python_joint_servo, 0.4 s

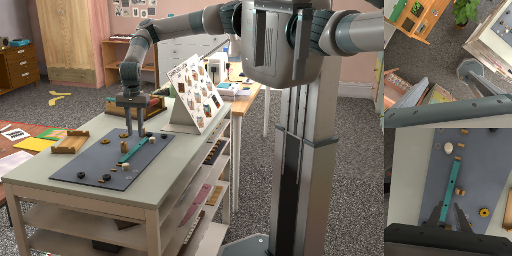R joints 71 60 -96 117 -109 75 10, 486 -333 80, -1 -1 -100, 77 -64 0, 34. L joints 123 76 -84 123 -61 115 -125, 385 420 495, 0 0 -100, 0 -100 0, 128. Torso joints 854. Base. Camera 923 1087 698, -41 -83 -38, -89 45 -2
right.servo_j([1.247, 1.053, -1.682, 2.046, -1.903, 1.307, 0.167])
right.gripper.move(0.034)
left.servo_j([2.141, 1.321, -1.474, 2.152, -1.063, 2.008, -2.186])
left.gripper.move(0.128)
torso.move(0.854)
base.move(0.000, 0.000, 0.000)

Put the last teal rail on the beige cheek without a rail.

right.servo_j([1.191, 1.020, -1.683, 2.012, -1.953, 1.267, 0.283])
